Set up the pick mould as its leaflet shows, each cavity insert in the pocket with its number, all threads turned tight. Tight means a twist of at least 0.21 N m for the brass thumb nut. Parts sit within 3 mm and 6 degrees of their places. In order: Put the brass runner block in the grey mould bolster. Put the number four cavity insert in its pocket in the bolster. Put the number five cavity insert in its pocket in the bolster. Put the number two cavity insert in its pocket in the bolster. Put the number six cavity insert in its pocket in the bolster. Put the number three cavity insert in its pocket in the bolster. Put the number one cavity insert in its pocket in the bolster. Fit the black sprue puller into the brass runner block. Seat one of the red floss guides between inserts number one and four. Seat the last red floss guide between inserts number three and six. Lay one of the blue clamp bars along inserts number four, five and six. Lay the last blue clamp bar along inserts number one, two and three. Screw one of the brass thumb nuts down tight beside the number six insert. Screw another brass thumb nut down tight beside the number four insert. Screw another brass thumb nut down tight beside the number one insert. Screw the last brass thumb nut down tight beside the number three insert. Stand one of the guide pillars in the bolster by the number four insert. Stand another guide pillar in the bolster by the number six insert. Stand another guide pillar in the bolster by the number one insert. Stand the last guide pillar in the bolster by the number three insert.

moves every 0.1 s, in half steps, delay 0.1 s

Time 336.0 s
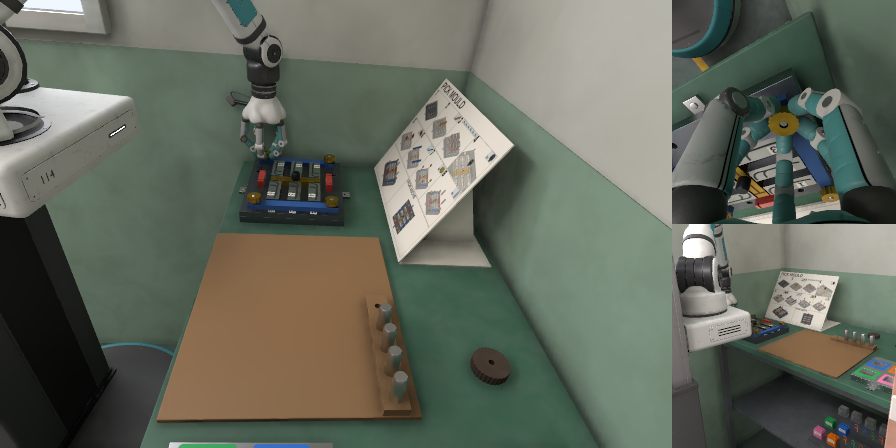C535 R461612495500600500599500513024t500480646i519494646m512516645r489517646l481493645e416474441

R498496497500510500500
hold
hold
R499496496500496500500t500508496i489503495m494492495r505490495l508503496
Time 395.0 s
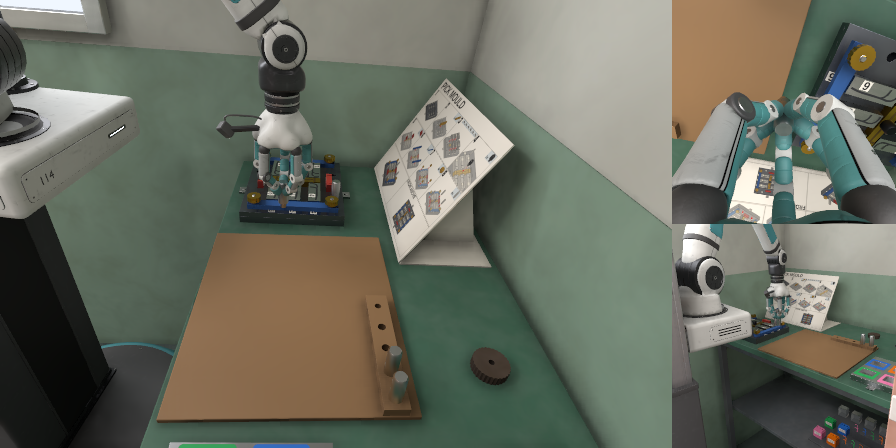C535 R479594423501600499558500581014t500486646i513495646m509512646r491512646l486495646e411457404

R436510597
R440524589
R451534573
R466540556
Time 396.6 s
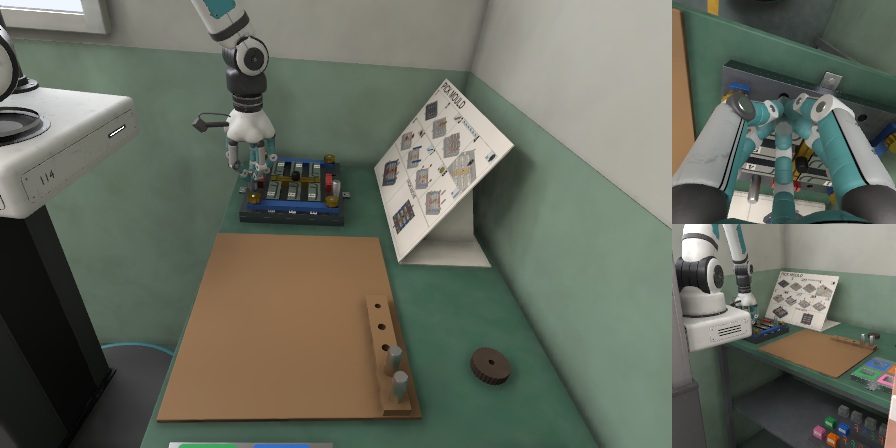C535 R460606453500600500558500581014t500486646i513495646m509512646r491512646l486495646e411460419

R499498498
hold
Rt500519488i476507483m483478481r517480482l526508481
R496498498
R494500499
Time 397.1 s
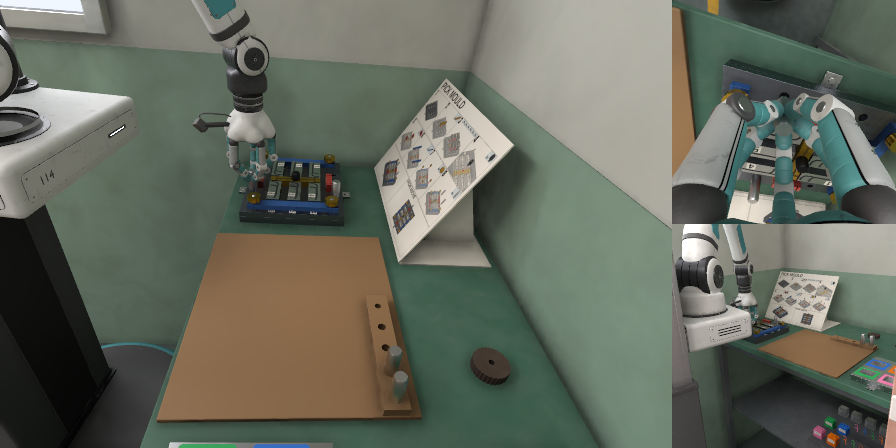C535 R460606453500600500558500581014t500486646i513495646m509512646r491512646l486495646e411460419

R494502499
R496504498
R498506497
R499506498
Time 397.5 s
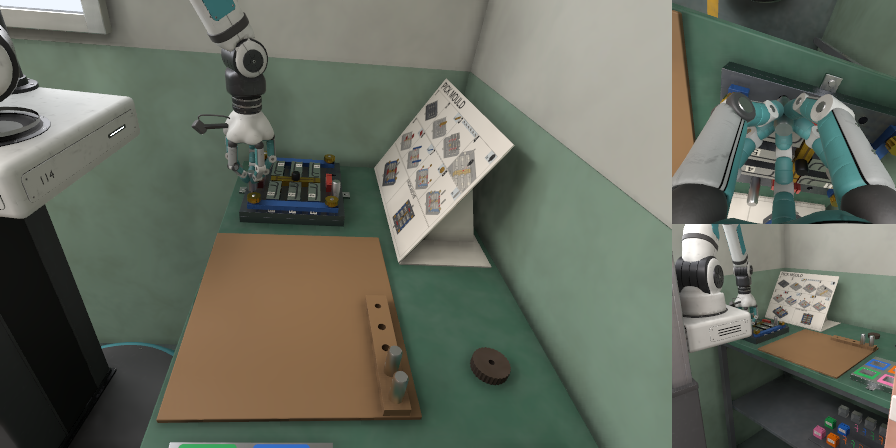C535 R459607453500600500558500581014t500486646i513495646m509512646r491512646l486495646e411460419

R499506498
R499508498
R499508498
R499506498
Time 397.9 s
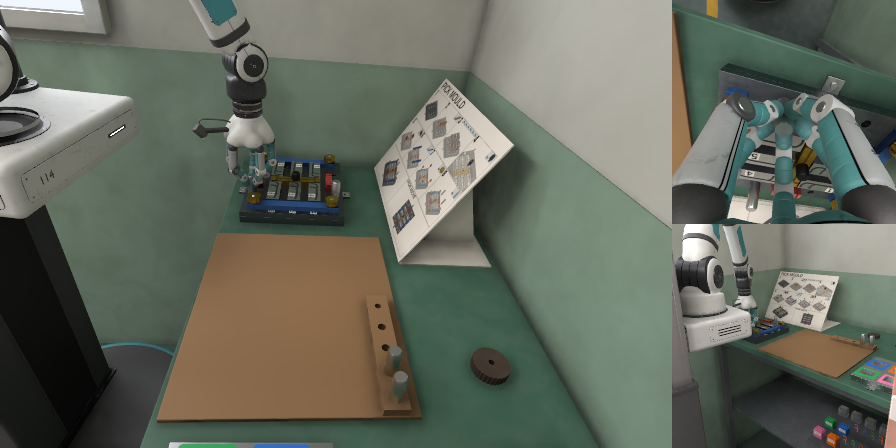C535 R459609453500600500558500581014t500486646i513495646m509512646r491512646l486495646e413461420

R499502498500500500500
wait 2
Rt500514491i482506488m487483486r514484487l520506486
Rt500505497i493502496m495494496r505494496l507502496
Rt500499500i501500500m500501500r500501500l499500500
hold
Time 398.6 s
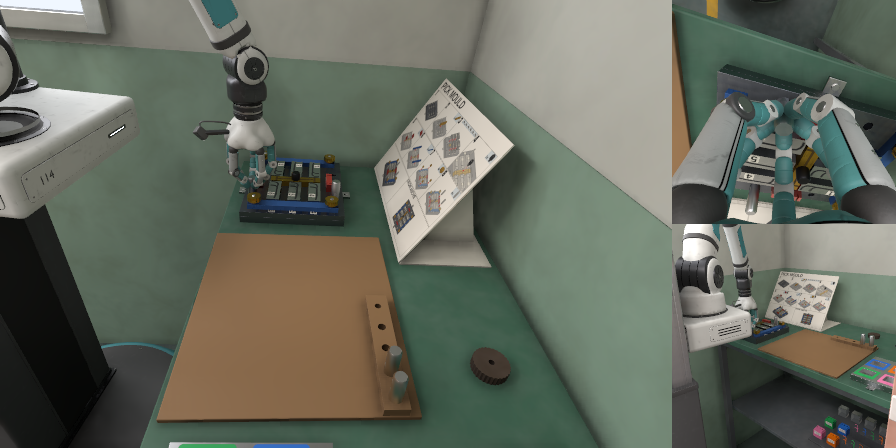C535 R460610453500600500558500581015t500485646i514495646m509512646r491513646l485495646e414462420

Rm500500499r500500499
Rt500500499i500500499m500500499r500500499l500500499
Rt500497499i502499499m501502499r499502499l498499499
Rt500494500i505498500m503504500r497504500l495498500
Ri506498500m503504500r497504500
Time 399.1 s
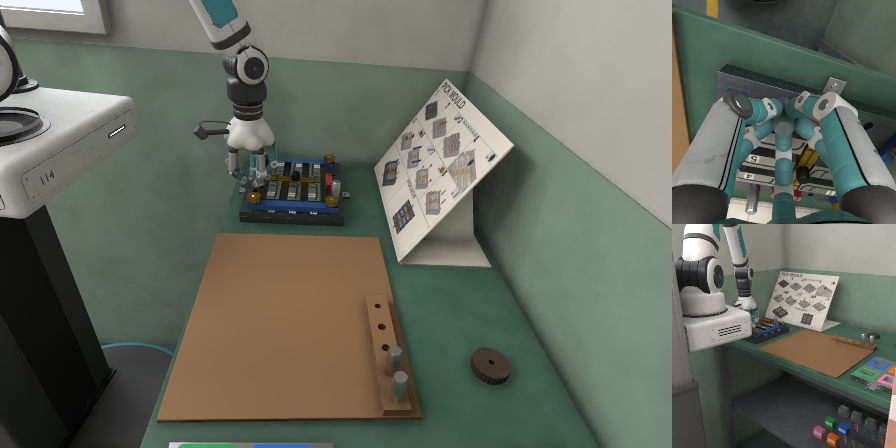C535 R460610453500600500558500581019t500483645i516495646m510514646r489515646l483494646e414462420

Rt500497501i504499501m502503501r498503501
hold
hold
R496492498
R496484498
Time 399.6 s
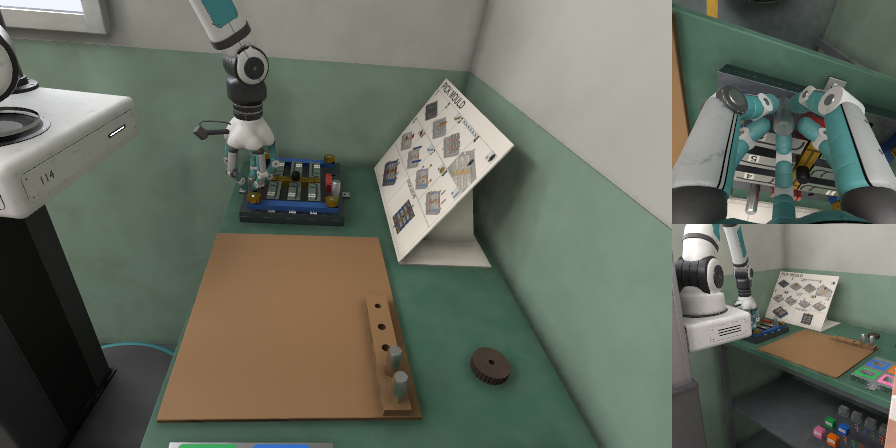C535 R460610453500600500558500581029t500478646i521493646m513518647r486519647l479493646e414462420

R499472498
R499466496
R505466489
R509472479
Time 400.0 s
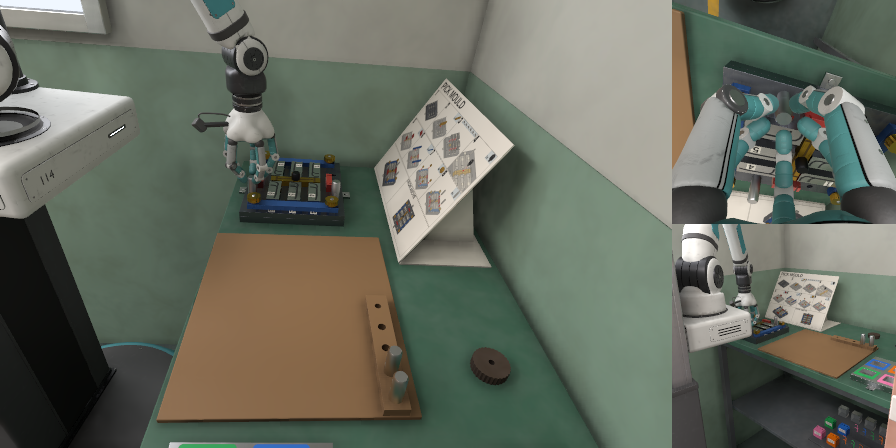C535 R460605453500600500558500581029t500478646i521493646m513518647r486519647l479493646e410459418

R523482457
R534494434
R546498416
R554498403
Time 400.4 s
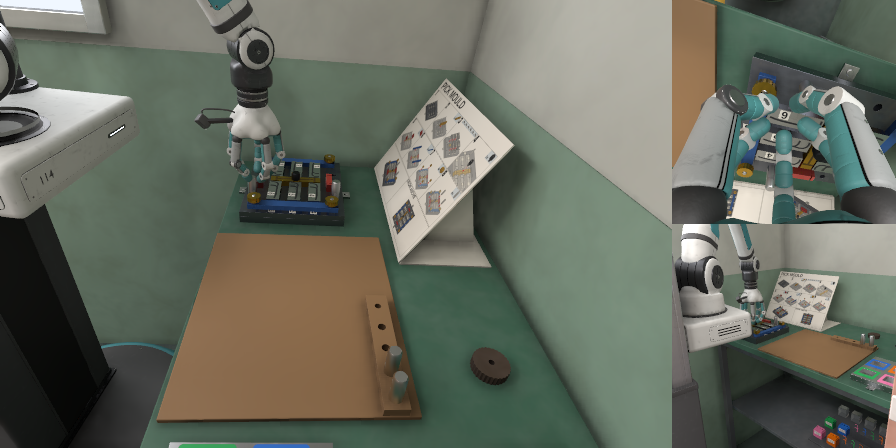C535 R465601444500600500558500581029t500478646i521493646m513518647r486519647l479493646e410458413

R558498398
R558498395
R558500395
R560498394
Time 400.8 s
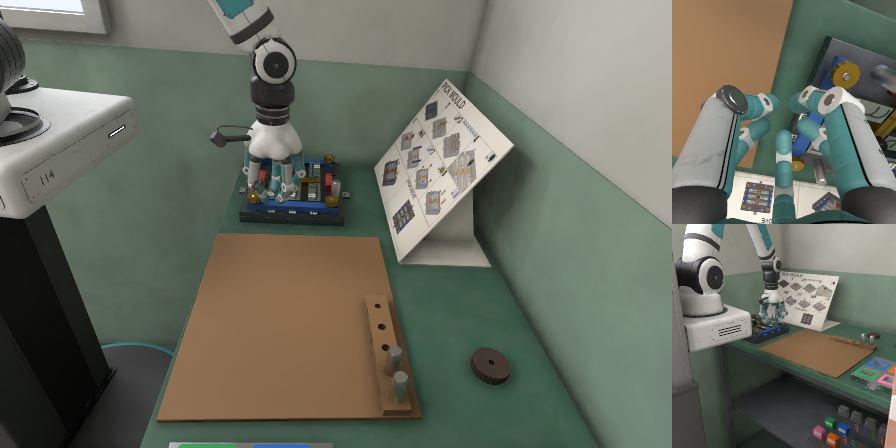C535 R477601423500600501558500581029t500478646i521493646m513518647r486519647l479493646e416459405

R558498395
R558498395
R558500395
R558498395
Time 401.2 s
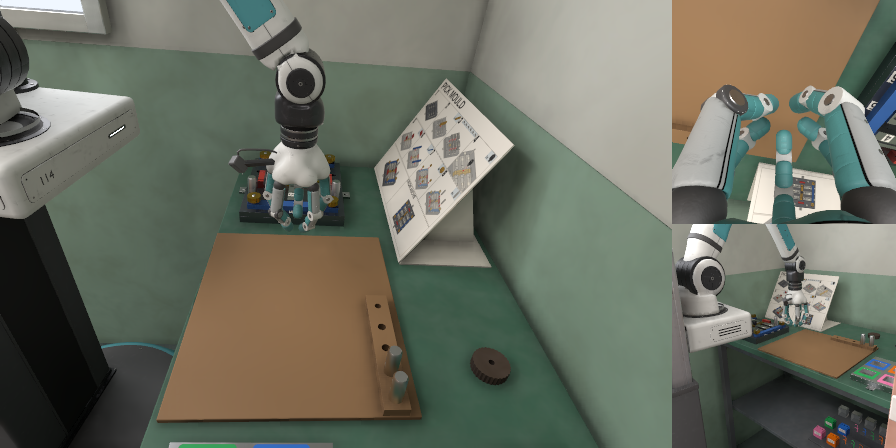C535 R491601400500600501558500581029t500478646i521493646m513518647r486519647l479493646e423462396

R558498395
R558498395
R558500395
R558498395
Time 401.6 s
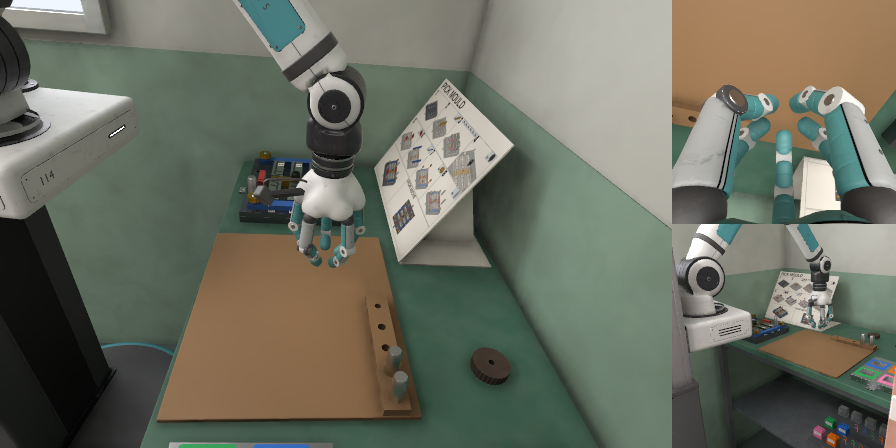C535 R504601377500600501558500581029t500478646i521493646m513518647r486519647l479493646e431468387

R559498397
R558498398
R554500403
R548502412
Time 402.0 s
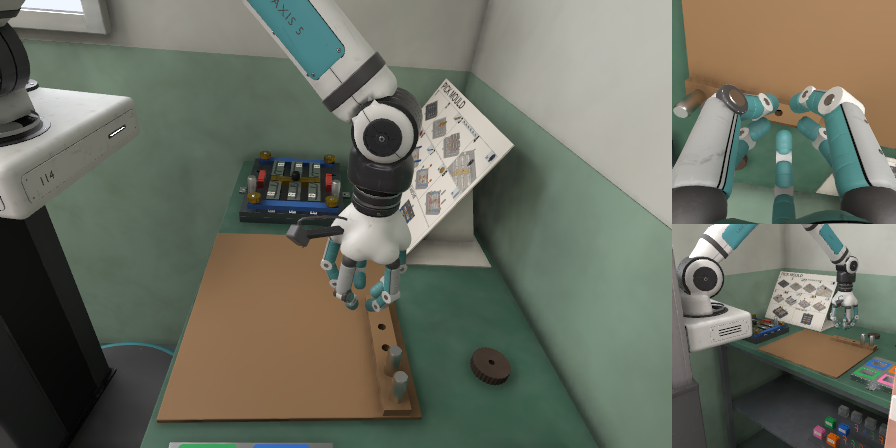C535 R517601355500600500558500581029t500478646i521493646m513518647r486519647l479493646e439477376

R536504433
R524506454
R513506476
R504504492
